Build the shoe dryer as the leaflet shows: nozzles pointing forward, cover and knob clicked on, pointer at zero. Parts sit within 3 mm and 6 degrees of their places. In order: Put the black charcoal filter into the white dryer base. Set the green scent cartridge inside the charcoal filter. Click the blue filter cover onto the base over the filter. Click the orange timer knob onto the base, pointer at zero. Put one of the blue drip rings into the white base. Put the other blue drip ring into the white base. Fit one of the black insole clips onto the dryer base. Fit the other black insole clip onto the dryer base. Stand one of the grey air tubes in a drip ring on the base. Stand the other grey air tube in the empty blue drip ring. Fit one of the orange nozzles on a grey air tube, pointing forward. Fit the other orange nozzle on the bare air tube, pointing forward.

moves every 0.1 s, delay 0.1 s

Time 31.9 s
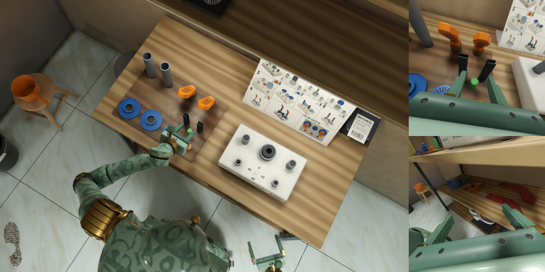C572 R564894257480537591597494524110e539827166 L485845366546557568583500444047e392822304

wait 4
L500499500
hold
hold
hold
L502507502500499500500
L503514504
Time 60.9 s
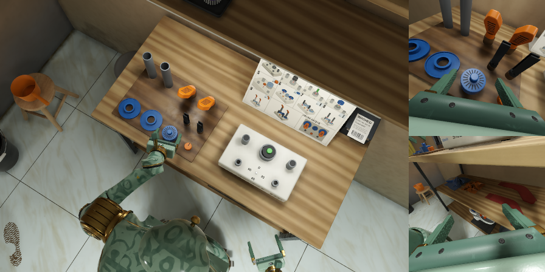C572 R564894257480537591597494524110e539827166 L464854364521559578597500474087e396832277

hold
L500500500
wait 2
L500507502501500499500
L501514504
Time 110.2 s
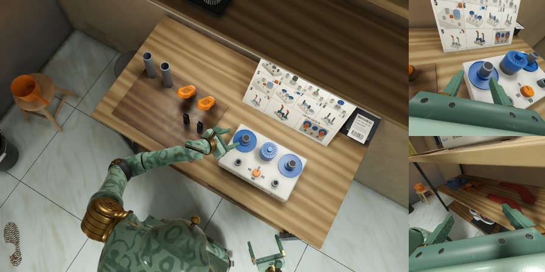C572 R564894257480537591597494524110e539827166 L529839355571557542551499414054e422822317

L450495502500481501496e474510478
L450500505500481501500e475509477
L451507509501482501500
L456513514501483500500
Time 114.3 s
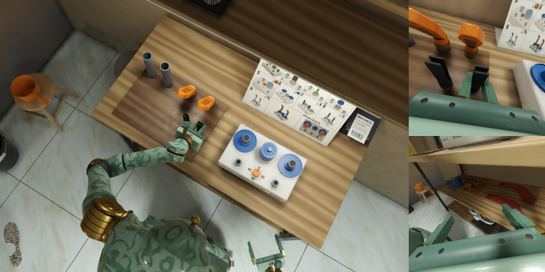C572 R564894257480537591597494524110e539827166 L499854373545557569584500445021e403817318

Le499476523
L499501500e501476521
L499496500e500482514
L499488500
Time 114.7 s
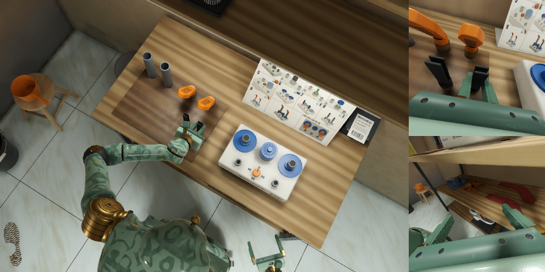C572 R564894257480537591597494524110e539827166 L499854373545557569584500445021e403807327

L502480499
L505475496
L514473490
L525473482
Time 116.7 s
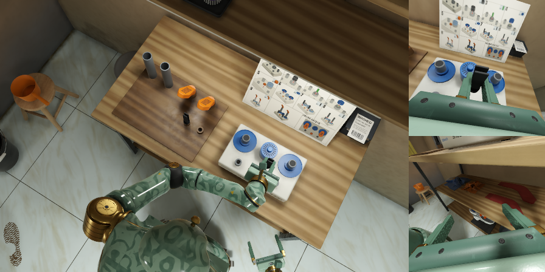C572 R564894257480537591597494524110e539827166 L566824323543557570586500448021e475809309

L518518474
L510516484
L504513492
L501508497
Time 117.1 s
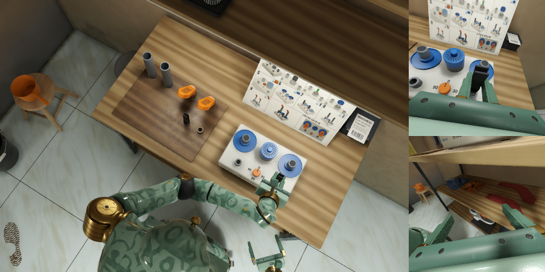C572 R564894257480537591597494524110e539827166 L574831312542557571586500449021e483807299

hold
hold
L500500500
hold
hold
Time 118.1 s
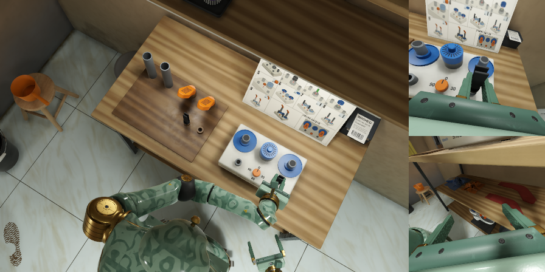C572 R564894257480537591597494524110e539827166 L575834311543557571586500448021e483807298

L499505500
L500505500
L500506500
L500505500
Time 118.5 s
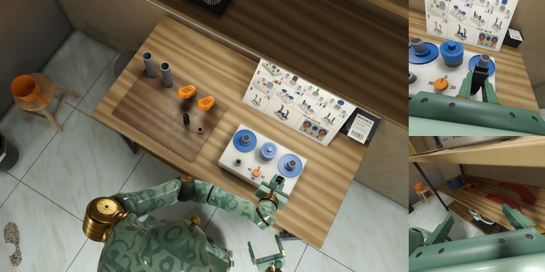C572 R564894257480537591597494524110e539827166 L574837311542557570586500448021e483808298

L500505500
L500505500
L500505500
L500506500
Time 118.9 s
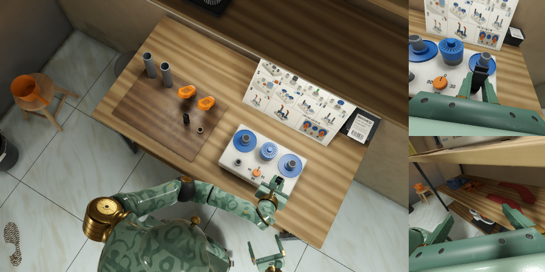C572 R564894257480537591597494524110e539827166 L574839311543557570586500448021e482808298

L500506500
L500500500
hold
hold
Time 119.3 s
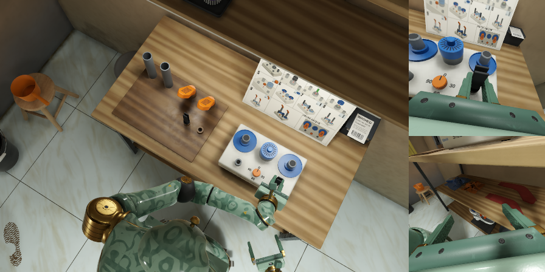C572 R564894257480537591597494524110e539827166 L574840311543557571586500448021e482808298

hold
hold
hold
L500500500499500500517
hold
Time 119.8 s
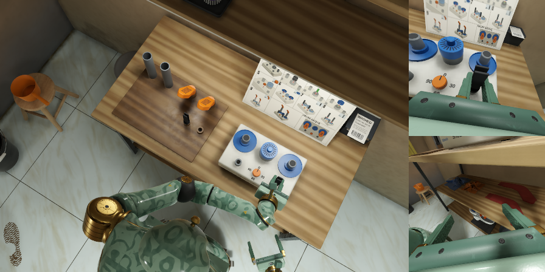C572 R564894257480537591597494524110e539827166 L574840311542557570586500448022e482808298

hold
hold
L499498499
L496492494
L492485488
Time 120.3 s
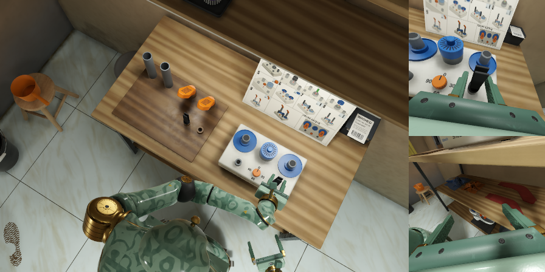C572 R564894257480537591597494524110e539827166 L574840311542557570586500448038e482809298

L491477485
L492471489
L496463503
L497458518
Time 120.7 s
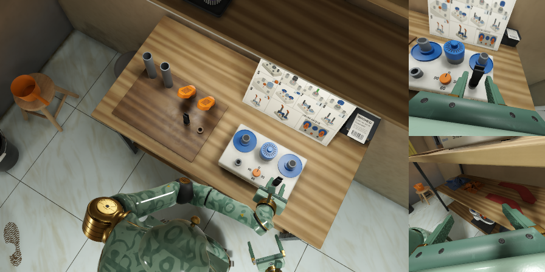C572 R564894257480537591597494524110e539827166 L571829306543558570585499448038e481810297

L492459530
L485465536500500500503
L475474537
L467482537
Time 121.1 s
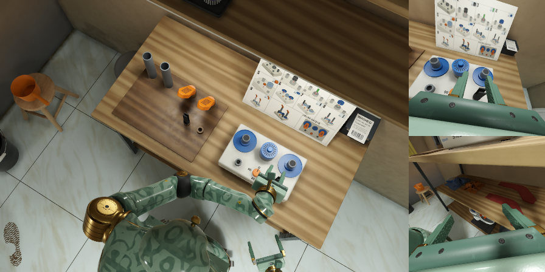C572 R564894257480537591597494524110e539827166 L568815317543558569585499448041e480808303

L461491534
L458497532e463510525
L455503530
L454507528500500501504
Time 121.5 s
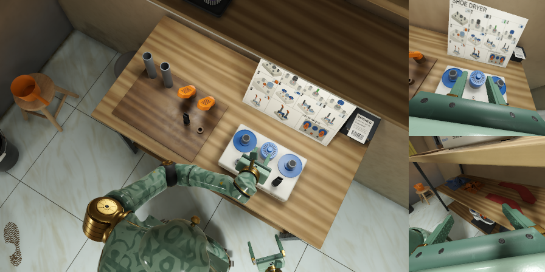C572 R564894257480537591597494524110e539827166 L552810332543558569585499448041e467811314

L454510525
L453513524
L453516523
L454517522499500501503
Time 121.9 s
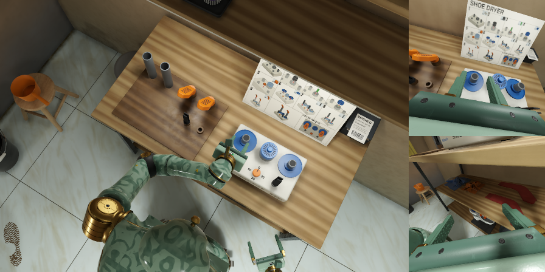C572 R564894257480537591597494524110e539827166 L533814344543558569585500447045e446815322

L455518521
L455520521
L455521521
L455522521
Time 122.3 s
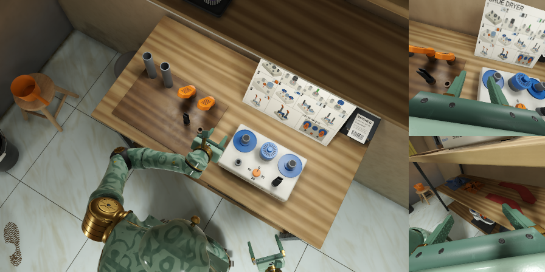C572 R564894257480537591597494524110e539827166 L514822353543559569585500447048e422814326

L457524521499501500500
L458525520
L459526521
L462527522500500501500
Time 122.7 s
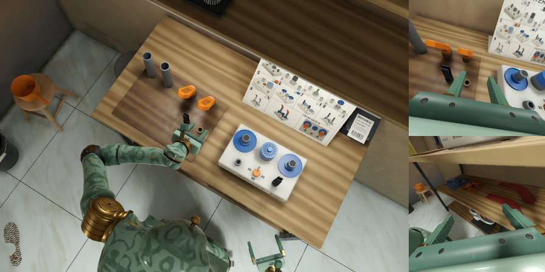C572 R564894257480537591597494524110e539827166 L495832362544559568585499447048e399806326

L468527522
L475525520
L484519516
L492514512
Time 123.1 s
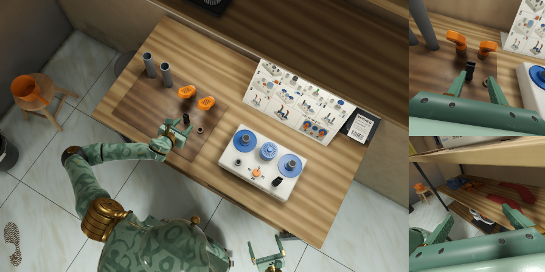C572 R564894257480537591597494524110e539827166 L481843372543559568585500447048e386800323

L497508506
L499503502
hold
L500500500
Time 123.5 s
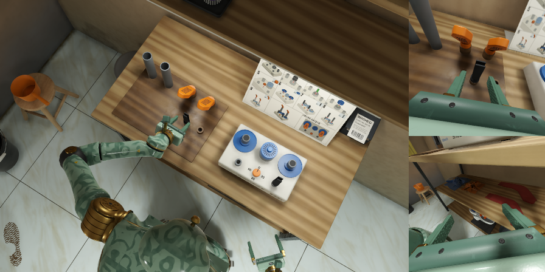C572 R564894257480537591597494524110e539827166 L479847375543559568585500447048e386800323

hold
hold
L504503505500502500500
L507507510
L509509512500502500500
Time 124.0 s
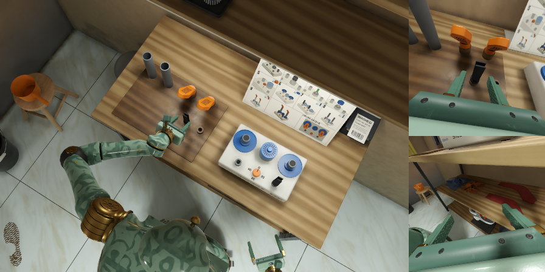C572 R564894257480537591597494524110e539827166 L480849377544559567584500445048e386800323

L508509512
L506509510501501500500
L505508507
L503504504
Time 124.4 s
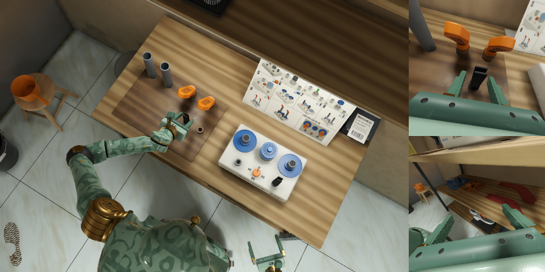C572 R564894257480537591597494524110e539827166 L484853381545559567583500444048e390802324

L502501502500500500460
L500501501500500500460
L500501500500500500460
L500500500500500500478
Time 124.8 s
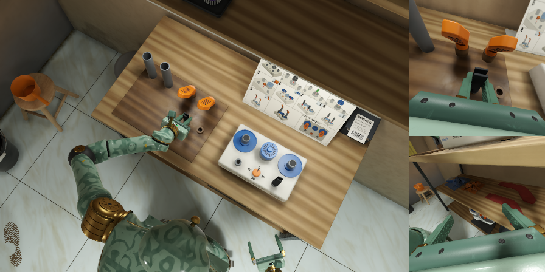C572 R564894257480537591597494524110e539827166 L484854382545559567583500444021e392803325

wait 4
L500492500
L501483499
L505477496
L511478489
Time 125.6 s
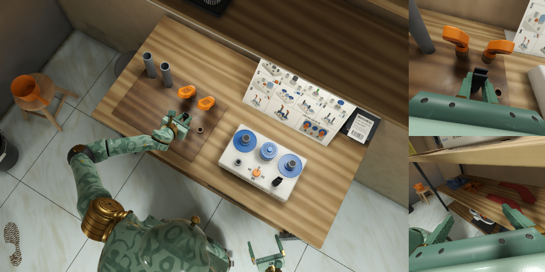C572 R564894257480537591597494524110e539827166 L485849382545559567583500444021e391801326

L522478480500499500500
L531480472
L537482467500499500500
L539484465
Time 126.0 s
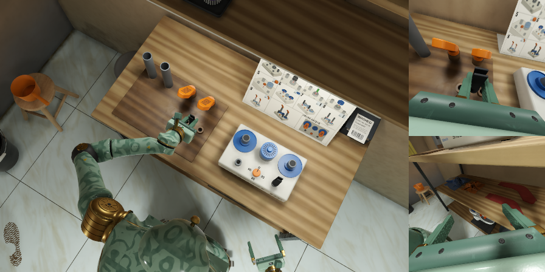C572 R564894257480537591597494524110e539827166 L493841374545559567583500444021e396804327

L540485464500499500500
L540487465500498500500
L540489465
L541490464
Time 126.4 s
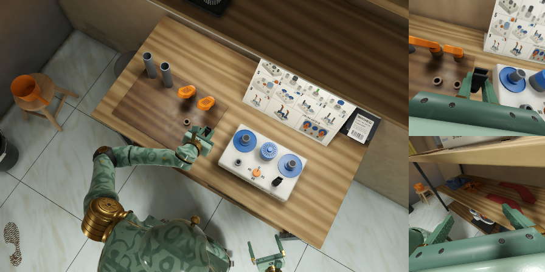C572 R564894257480537591597494524110e539827166 L509835359543559568584500446021e413813326

L541492465500499499500
L540493466
L537496467500499500500
L532498471
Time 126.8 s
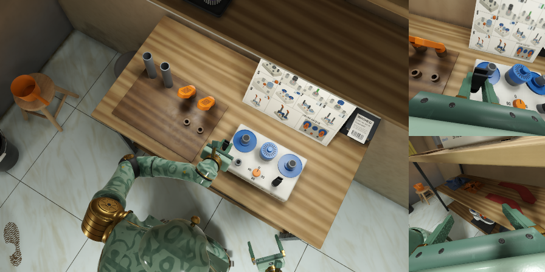C572 R564894257480537591597494524110e539827166 L529831342543559568585500447021e439821317

L523502479
L515504486
L508504493
L503502497
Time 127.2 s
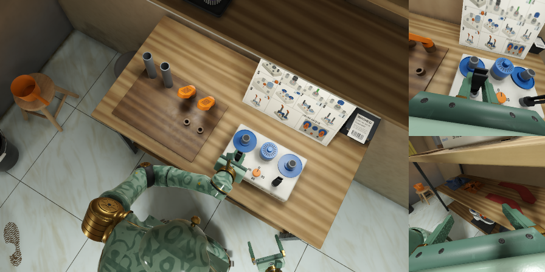C572 R564894257480537591597494524110e539827166 L537832335542559569585500448021e447823313

hold
hold
hold
L500501499
L500503499
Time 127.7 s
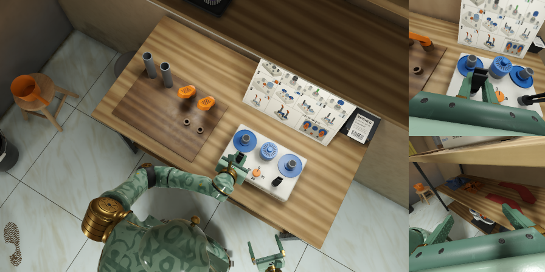C572 R564894257480537591597494524110e539827166 L538832334542559569585500448021e447823313

L500504499
L500504499
L500505499
L500505500
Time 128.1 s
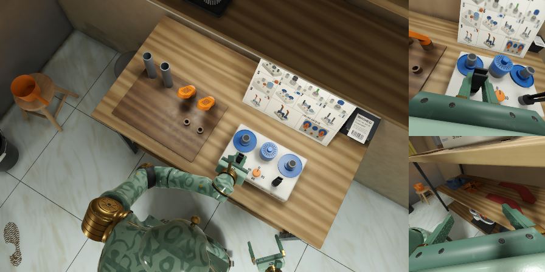C572 R564894257480537591597494524110e539827166 L538834333542559569585500448021e447823312

L500505500
L500504500
L500505500
L500504500
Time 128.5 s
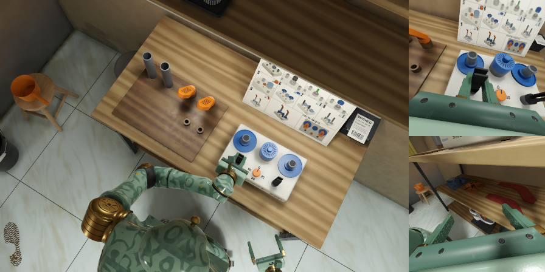C572 R564894257480537591597494524110e539827166 L538836333542559569585500448021e447823312

L500504499
L500505499
L500505500
L500505500
